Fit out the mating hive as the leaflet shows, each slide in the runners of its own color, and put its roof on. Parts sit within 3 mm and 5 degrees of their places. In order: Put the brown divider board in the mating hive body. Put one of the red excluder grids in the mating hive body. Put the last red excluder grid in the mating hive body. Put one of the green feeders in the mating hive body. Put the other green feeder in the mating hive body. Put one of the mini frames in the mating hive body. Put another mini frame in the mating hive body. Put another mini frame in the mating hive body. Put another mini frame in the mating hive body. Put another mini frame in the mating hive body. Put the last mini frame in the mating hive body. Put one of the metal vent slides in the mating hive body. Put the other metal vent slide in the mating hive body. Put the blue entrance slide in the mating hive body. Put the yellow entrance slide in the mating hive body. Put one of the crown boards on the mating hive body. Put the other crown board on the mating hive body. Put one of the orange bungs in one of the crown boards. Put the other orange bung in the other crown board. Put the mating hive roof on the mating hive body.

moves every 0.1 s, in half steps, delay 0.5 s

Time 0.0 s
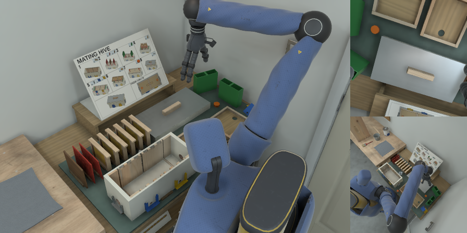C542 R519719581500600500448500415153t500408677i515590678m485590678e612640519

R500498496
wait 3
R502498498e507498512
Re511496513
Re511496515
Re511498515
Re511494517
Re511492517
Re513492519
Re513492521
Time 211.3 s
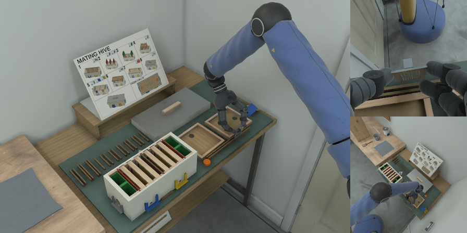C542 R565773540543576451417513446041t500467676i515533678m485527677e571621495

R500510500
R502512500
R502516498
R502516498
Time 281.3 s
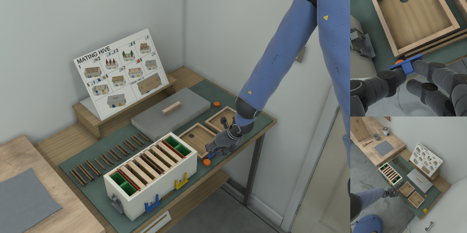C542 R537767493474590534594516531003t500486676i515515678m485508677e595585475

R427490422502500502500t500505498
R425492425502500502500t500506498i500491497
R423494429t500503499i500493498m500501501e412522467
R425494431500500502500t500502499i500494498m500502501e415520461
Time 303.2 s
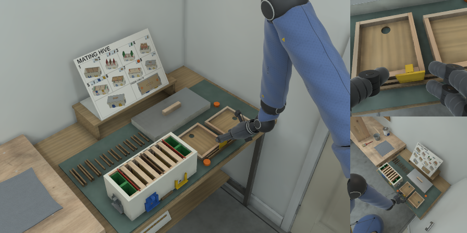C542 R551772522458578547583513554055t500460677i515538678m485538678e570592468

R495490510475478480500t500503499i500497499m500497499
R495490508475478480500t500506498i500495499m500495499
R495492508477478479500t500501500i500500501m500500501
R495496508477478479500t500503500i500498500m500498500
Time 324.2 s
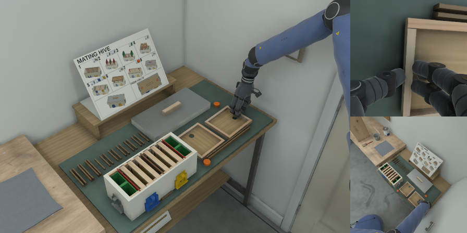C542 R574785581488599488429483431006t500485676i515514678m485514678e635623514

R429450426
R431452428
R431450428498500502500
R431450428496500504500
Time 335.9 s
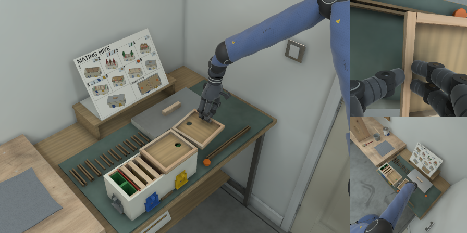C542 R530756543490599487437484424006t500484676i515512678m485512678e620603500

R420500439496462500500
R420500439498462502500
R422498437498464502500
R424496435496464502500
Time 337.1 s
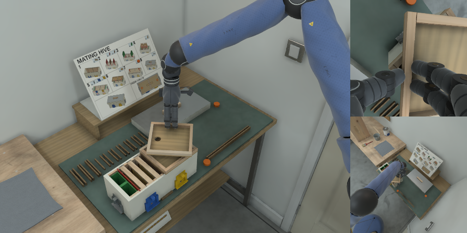C542 R487742509502598481502481402006t500484676i515512678m485512678e580597481

R422500437498464500500
R422504437496464500500
R424514439496464500500
R430524442498466502500
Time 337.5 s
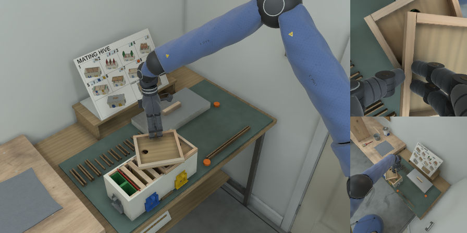C542 R470743496507598480528479406006t500484676i515512678m485512678e562599470

R441534450498470502500
R460528464498480502500
R483512485498492502500
hold
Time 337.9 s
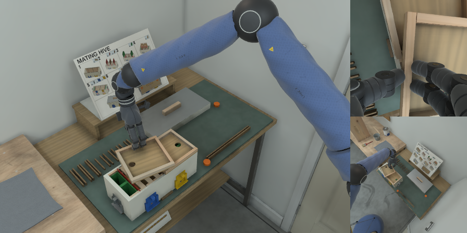C542 R453744482514597482553477418006t500484676i515512678m485512678e545605457

hold
R504496500500500500500
R502498498
hold
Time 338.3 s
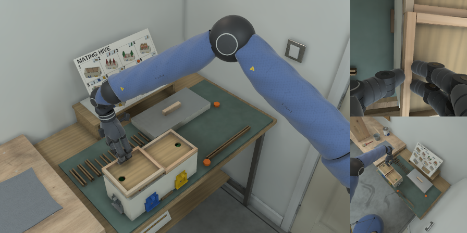C542 R442751473517597484567477430006t500484676i515512678m485512678e535611451

hold
hold
R506492502
R508490501
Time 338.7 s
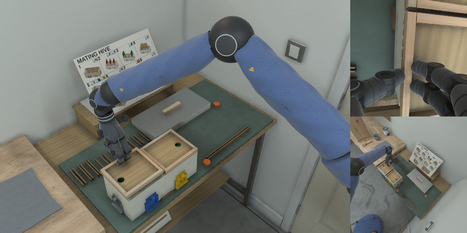C542 R442751473516597484567477430006t500484676i515512678m485512678e535611451

hold
hold
hold
R502498500
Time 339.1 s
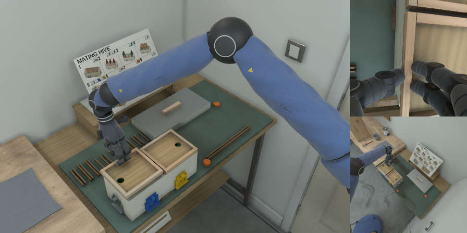C542 R442751473516597484567477430006t500484676i515512678m485512678e535611451

R504500500
R506502500498500498500
R506504500
R506508500498502496500
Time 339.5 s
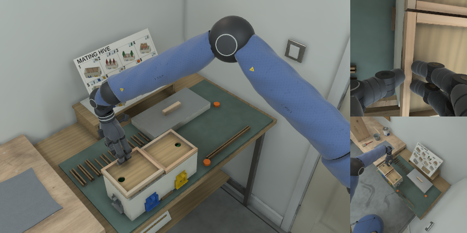C542 R443751473516597484567477430006t500484676i515512678m485512678e535610451

R506510500
R504510502
R504506500
R504502500
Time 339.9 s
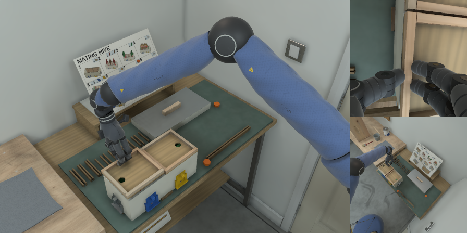C542 R443752473517597483567476430006t500484676i515512678m485512678e535611451

R504500498
hold
hold
R504498500
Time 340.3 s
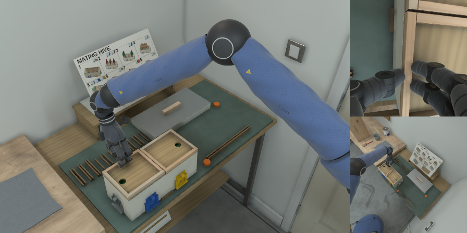C542 R443755474518597482566475429006t500484676i515512678m485512678e534613452

hold
Rt500511496i500491497m500490497
Rt500499500i500499500m500499500
Rt500498500i500501500m500501500
Rt500497500i500502500m500502500
Rt500497499i500504499m500504499
Rt500495500i500507499m500509499
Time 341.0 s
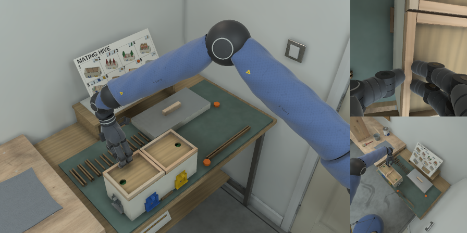C542 R443755474518597482566475429008t500483676i515513678m485513679e533614452

Ri500506500m500509499
Rt500499501m500505500
R502490498m500501500
R502480498t500501501
R504468498
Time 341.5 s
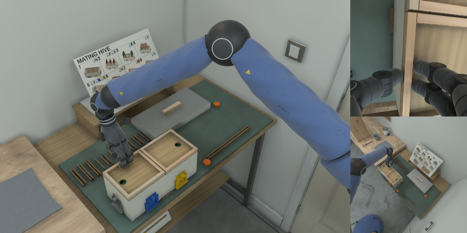C542 R444756474518597482566474430016t500479675i515517678m485517678e533614452

R504454498
R504454500
R502466500
R502480500
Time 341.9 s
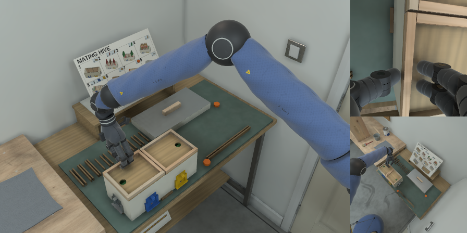C542 R443754474518597482566475430021t500478676i515521678m485522678e534613452

hold
hold
R504496498
hold
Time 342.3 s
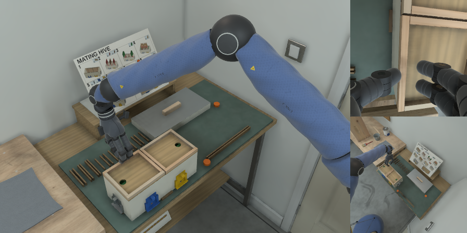C542 R444746474518597482566475430021t500478677i515521678m485522678e536609451

hold
hold
R502498498
hold
hold
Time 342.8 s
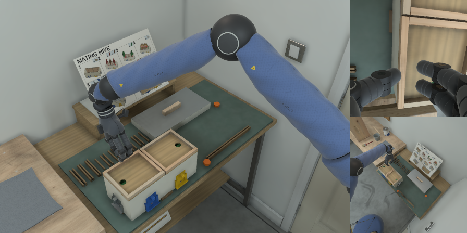C542 R444746474518597482566474430021t500478677i515521678m485522678e536609451

hold
R535482508502500502500t500492500i500508500m500507500
R569472520504500504500
R594474526504500506500e557450514
R602486530506500506500
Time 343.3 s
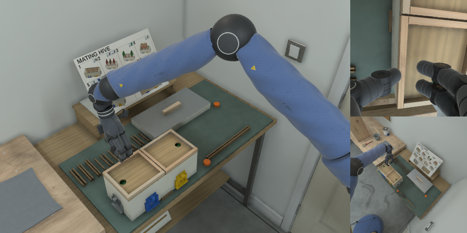C542 R443746474518597482566474430021t500478677i515521678m485522678e536609450

R602494530506500506500
R600500530506500504500
R600500532506500504500
R602498532506500504500e553468509
